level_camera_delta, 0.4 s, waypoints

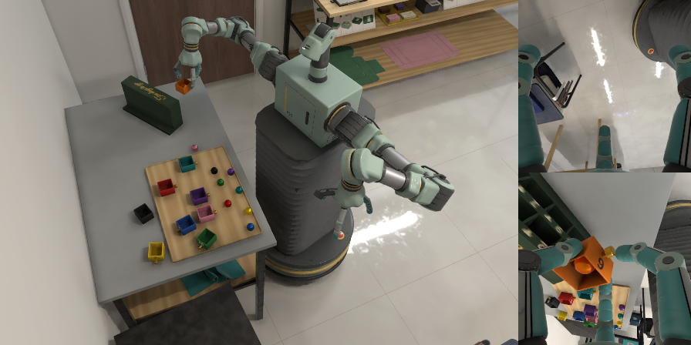R -289 1300 1521, -14 97 -19, 98 10 -18, 45, tips 0 -37 146, 20 11 144, -27 17 147. L 263 1157 755, 0 100 0, -62 0 78, 142, tips 0 82 147, 71 -41 147, -71 -41 147. Base. Camera 1467, 1 79 62, 100 -1 0

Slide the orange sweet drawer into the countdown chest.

R479556485500495501485t500507498i500500500m506490497 L499500499500500500500 B500500500
